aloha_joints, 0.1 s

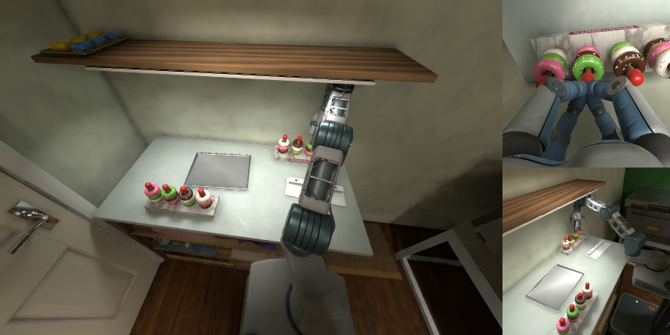R joints -17 31 50 39 -10 82 -44, 757 -64 173, 16 -2 -99, 76 64 11, 1, tips 0 -9 158, 11 0 158, 0 11 158, -11 0 158. Torso joints 587. Base. Camera 18 175 707, 66 9 -75, 14 -99 0
[-0.296, 0.538, 0.868, 0.687, -0.166, 1.425, -0.769, 0.01, 0.000, -0.009, 0.158, 0.011, 0.000, 0.158, 0.000, 0.011, 0.158, -0.011, 0.000, 0.158, 0.587, 0.000, 0.000, 0.000]

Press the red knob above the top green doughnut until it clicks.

[-0.372, 0.628, 0.906, 0.668, -0.179, 1.405, -0.769, 0.00, 0.000, 0.001, 0.153, -0.004, 0.000, 0.150, 0.000, -0.003, 0.150, 0.004, 0.000, 0.149, 0.588, 0.000, 0.000, 0.000]
